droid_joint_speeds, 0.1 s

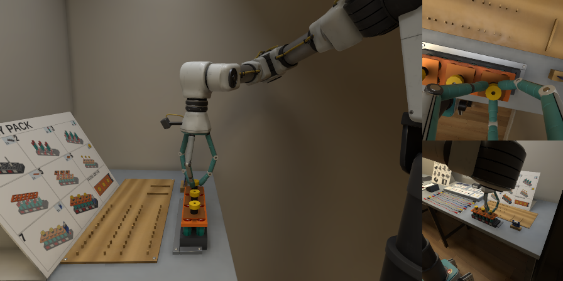R joints 45 72 -70 131 64 -82 166, 399 -315 96, 0 0 -100, -30 -95 0, 19, tips 0 -14 198, 13 8 199, -15 10 199. Torso joints 515. Base. Camera 404 304 351, -8 -98 -21, -100 7 5

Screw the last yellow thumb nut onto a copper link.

[0.01, 0.00, -0.02, 0.01, 0.00, 0.00, -0.25, 0.97, 0.005, -0.052, 0.019, 0.101, 0.039, 0.042, -0.109, 0.062, 0.050, 0.000, 0.000, 0.000, 0.00]
